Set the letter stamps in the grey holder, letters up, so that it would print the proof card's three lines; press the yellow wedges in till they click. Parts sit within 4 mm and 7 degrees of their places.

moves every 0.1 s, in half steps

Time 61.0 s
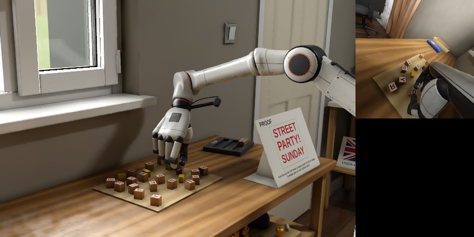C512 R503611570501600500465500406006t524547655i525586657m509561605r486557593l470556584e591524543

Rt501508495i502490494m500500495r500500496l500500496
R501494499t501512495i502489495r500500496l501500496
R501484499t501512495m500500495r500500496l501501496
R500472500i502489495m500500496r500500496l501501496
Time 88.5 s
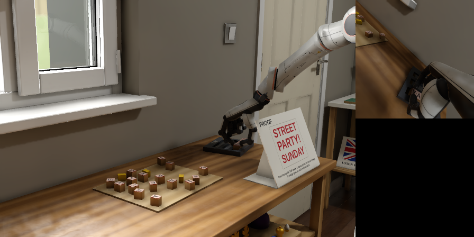C512 R559610635500600497411502546008t525545655i525586657m509564589r486561580l469559572e630497544

Rt500498500i500502500
Ri500503500m500500502r500499501l500499501
Rt500501500i500501500m500499508r500496504l501498505
R501496499m500497510r500497509l501498504
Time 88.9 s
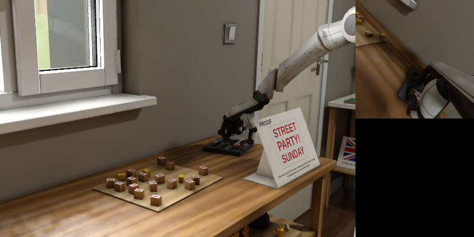C512 R559610635500600497411502546010t525544655i525588657m509563595r486558583l469557575e630498544

R500486497499504501500i500500499m500498510r500500507l501498508
R496474493499508501500m500500508r500499504
R481470474500516500500r500500503l500500504
R466472454500526500500t500498499i499502500r500500503l501500503
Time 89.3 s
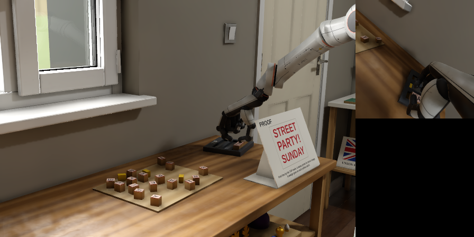C512 R556605631499600495416502554009t525545655i525589656m509562604r486558589l469556582e631495540

R462480447499528501500m500500501r500500503
R463488449499528501500m500500501r500500503l501500502
R465494450499528501500t500499500
R463494451499528501500r500499502l500500501
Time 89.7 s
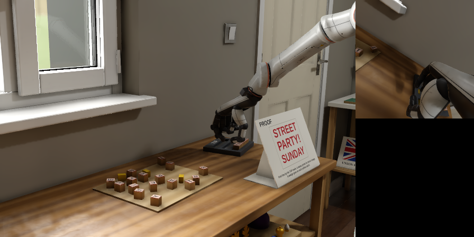C512 R548603620497600494430502572012t524543654i525590657m509562605r486558593l470556584e630491530

R468496456499526501500
R472498460499524501500
R471498461500524503500
R469498460499524501500
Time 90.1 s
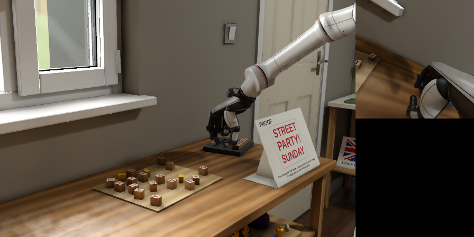C512 R541603612494600494445501583013t524542654i525590657m509562605r486557594l470556585e629489524

R469498460499524501500
R471498458499528501500
R471498458500528503500
R469498460500528503500
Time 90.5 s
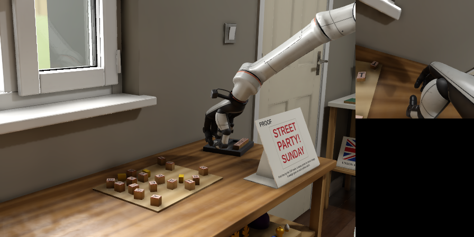C512 R534603603491599495463501593013t524542654i525590657m509562605r486557594l470556585e627489520

R466498454499532501500
R456500442500542503500
R446498429502550504500
R440498421502554504500
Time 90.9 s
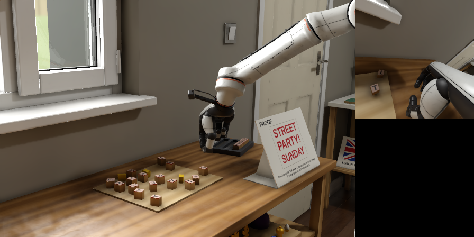C512 R524602590487599499496500600013t524542654i525591657m509562605r486557594l470556585e621490516

R437500418500556503500
R437502415500558503500
R434502413502558504500
R433502411502558504500
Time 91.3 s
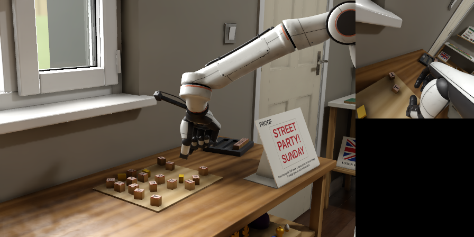C512 R509602572484598508539499592013t524542654i525591657m509562605r486557594l470556585e605497511

R431502410500556503500
R434506413500552503500
R437508418500548503500
R444512428500540503500
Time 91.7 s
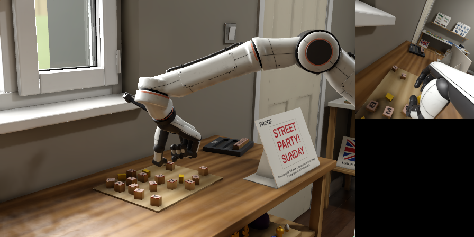C512 R494603554486598516572499570013t524542654i525591657m509562605r486557594l470556585e585514506

R456518442499530501500
R472520463497520503500
R487522482496510502500
R497514494
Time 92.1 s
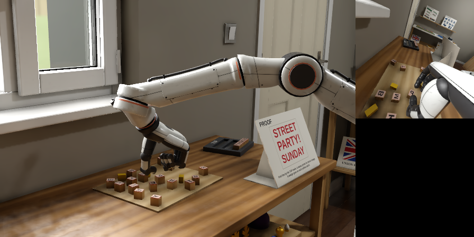C512 R489607547488598518580499559013t524542654i525591657m509562605r486557594l470556585e575527504

hold
R503498500
hold
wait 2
R503498503
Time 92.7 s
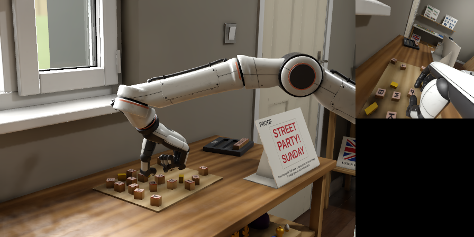C512 R489607547488598517580500560013t524542654i525591657m509562605r486557594l470556585e575527504

R504498504
hold
hold
hold
R502508504501502501500
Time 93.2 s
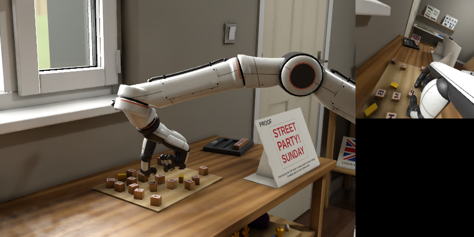C512 R489607547488598517580500560013t524542654i525591657m509562605r486557594l470556585e575527504

R503516508500502503500
R504518507
R503512503
hold
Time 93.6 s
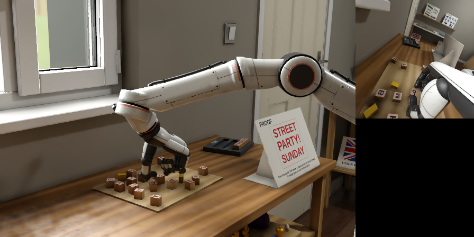C512 R489611548487598517581501559013t524542654i525591657m509562605r486557594l470556585e575528505

R501500501
Rt500503500i500497500
Rt500505500i501495500
Ri501495500
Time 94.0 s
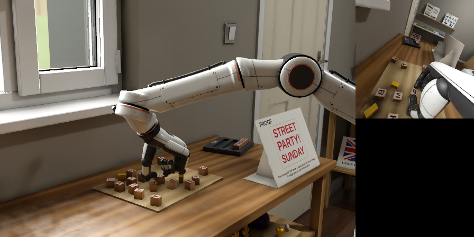C512 R489611548487598517581501559009t525545654i525588657m509562605r486557594l470556585e575528505

Rt500503500i501495500
Rt500498500i500499500
Rt500502498i500496497m500500499r500501498l500500499
Rt501507496i501492495m500499495r500500496l501500496
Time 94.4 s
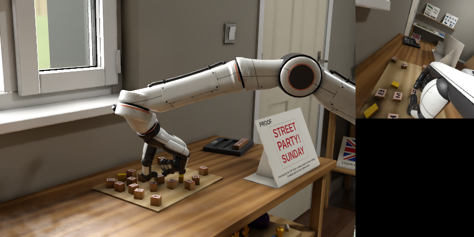C512 R489611548487598517581501559007t524546654i525585656m509562605r486557593l470556584e575528505

Rt501511496i502490495r500500496
R503496500m500500495r500500496l501501496
R503488500t501512495i502489495m500500495r500500496l501501496
R503478500t501512495r500500496
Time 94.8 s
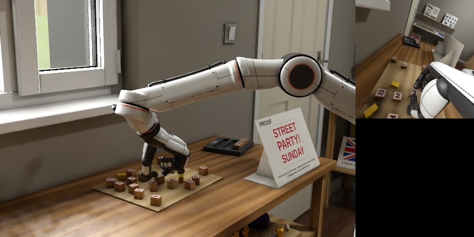C512 R489611548487598517581501559006t524546655i526585656m509561598r486557588l470557579e575528505

R501464501m500500496r500501496l500501497
R501456501i502488495m500500496r500501496l500501497
R504468501
Rm500501496r499501497l500501497
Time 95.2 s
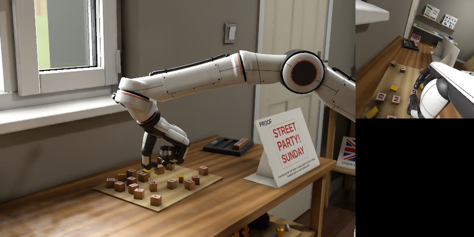C512 R489603548486598517580501559006t524546655i526585657m509561593r487558583l470558575e576525504

R501500501
Rr499502498l500501498
Rm500502498r500502498
R504496501
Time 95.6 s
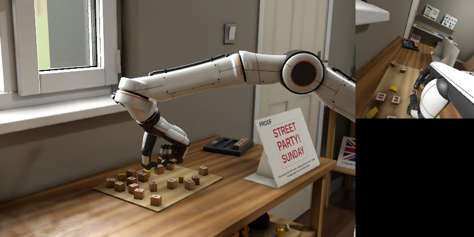C512 R489603548487598517581501559007t524546655i526585657m509562590r486559581l469559573e576526505

R509490511501496501500r500502499
R516484524501490501500
R529484545499480501500
R543486563497472500500
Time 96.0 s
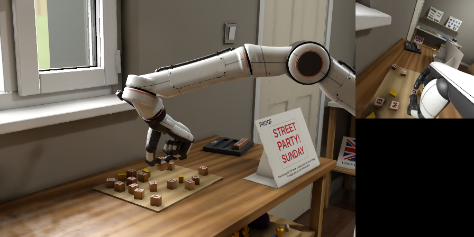C512 R492601553485598516575501566007t524546655i526585657m509564589r486561580l469559573e581518506

R554490579497466503500
R562492592497458503500
R565494597497454503500
R566496599499450501500
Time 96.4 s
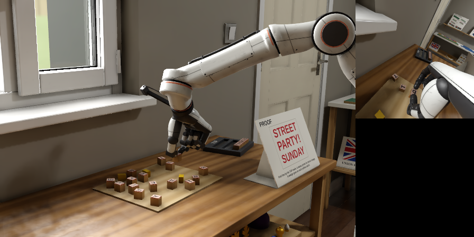C512 R504600573479597508552504586007t524546655i526585657m509564589r486561580l469559573e599501512

R566496596497450500500
R568496600497448500500
R565496600497446503500
R561498596497446503500
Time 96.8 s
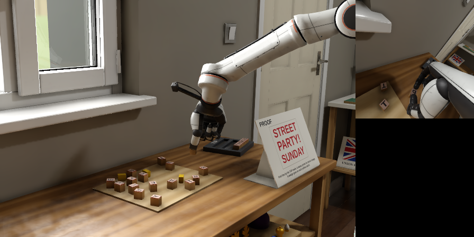C512 R518601593478597496514507599007t524546655i526585657m509564589r486561580l469559573e615493518

R556496586499454501500
R547496572499462501500
R540496563499466501500
R537496560501470501500
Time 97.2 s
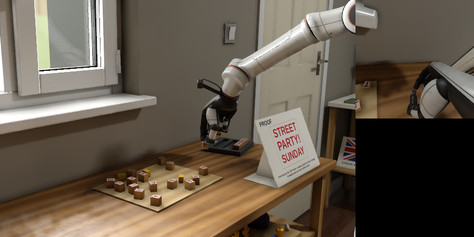C512 R528600609480597487482510598007t524546655i526585657m509564589r486561580l469559573e622492524

R537496557501470501500
R534498554499472501500
R534496554499472501500
R534496554499472501500
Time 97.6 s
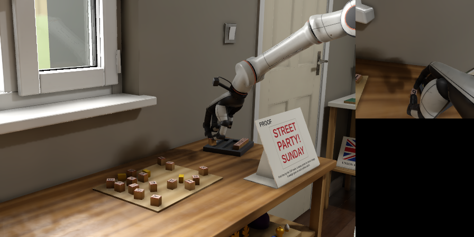C512 R535600621484597482461510591007t524546655i526585657m509564589r486561580l469559573e624493531

R535498556499472501500
R535498558497470500500
R538498564497466500500
R547498578497460500500
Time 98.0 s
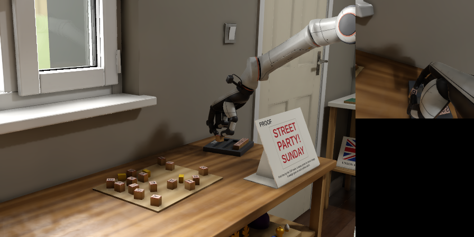C512 R543600633489597478440512579007t524546655i526585657m509564589r486561580l469559573e625499542

R555500585497458500500
R555500588497460500500
R552502582497462500500
R547506572499468499500
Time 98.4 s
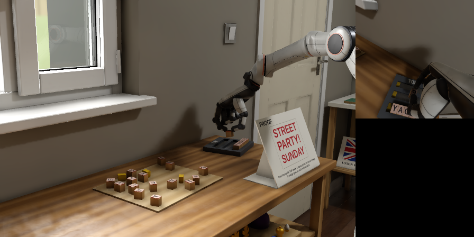C512 R555600652498597474419514557007t524546655i526585657m509564589r486561580l469559573e626513561

R538508558499476499500
R522510535500486500500
R510512515500492500500
R504508504
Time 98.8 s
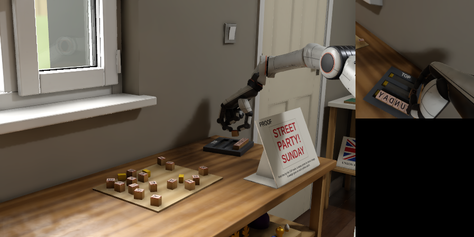C512 R561603661502596473412514545007t524546655i526585657m509564589r486561580l469559573e626526571

hold
hold
hold
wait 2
R500496494t502513494
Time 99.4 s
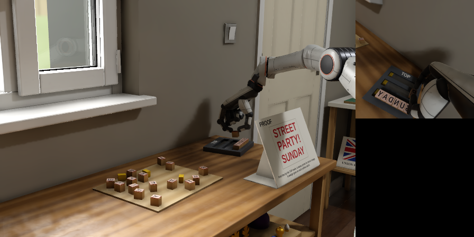C512 R561603661502596473412514545007t524546655i526585657m509564589r486561580l469559573e626527571

hold
hold
hold
R503510497499502501500
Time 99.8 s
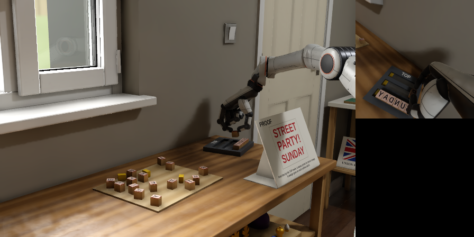C512 R561603661502596473412514545007t525546655i526585657m509564589r486561580l469559573e626526571

R504520496
R503520497499502501500
R501512499
R499506501
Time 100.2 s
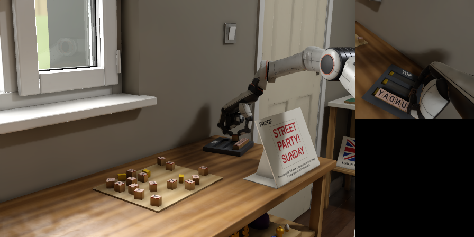C512 R561607661501596472412514546007t525546655i526585657m509564589r486561580l469559573e626527571

R496504502501500501500
R499502499504498507500
R506502497507500513500
R510502498507500515500
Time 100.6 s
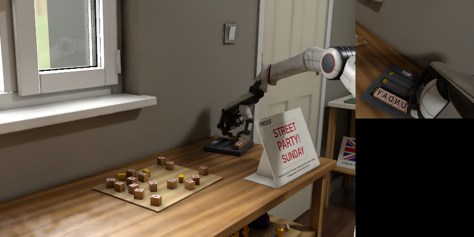C512 R561609661498597474412510546007t525546655i526585657m509564589r486561580l469559573e627525570

R508502500506500514500
hold
hold
R503498497
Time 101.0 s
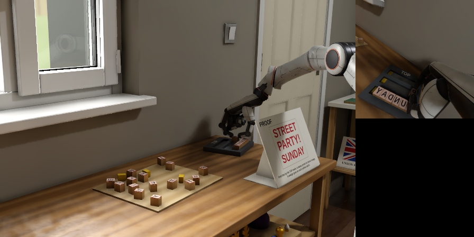C512 R561609662490597477411502546007t525546655i526585657m509564589r486561580l469559573e629523570

hold
Rt501510496i501491497
Rt500503499i500497499
Rt500499500i500501500
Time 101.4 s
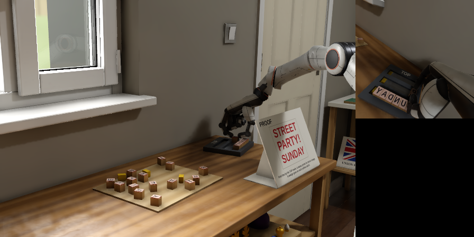C512 R561609662490597477411502546007t525546655i525585657m509564589r486561580l469559573e629523570

Rt500498500
Rt500497500i500502500
Rt500499500i500503500m500499502r500499501l500499501
R500496497m500498507r500497504l501497503
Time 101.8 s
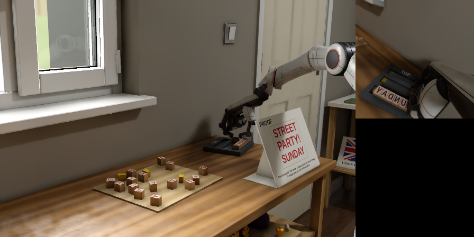C512 R562609662490597477411502546010t525544655i526587657m509564589r486561580l469559573e630523570

R498486496501502501500t500501500m500497510r500496505l501497508
R494474489501504501500i499500500m500498510r500498508
R482468467501508499500m500500508
R469470443503512497500m500501506r500500504l500500502
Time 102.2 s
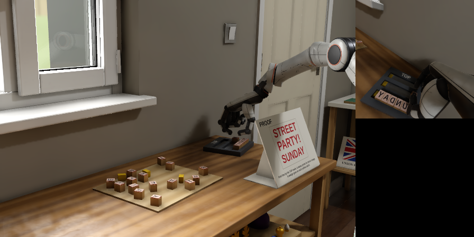C512 R560605659489597478413502549009t525545655i525588657m509561601r486557588l470556581e629517566

R453478416504518498500r500500503l500500503
R444486397504522498500r500500503
R439492390506524497500r500500503l501500503
R441494394506526497500r500500503
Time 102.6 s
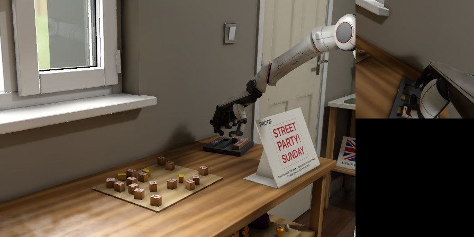C512 R548603639487598483422501563009t525545655i525588657m509562605r486557592l469556584e627501548

R442496395504526496500
R448498407504522496500
R455498419503520497500
R461498430503518497500
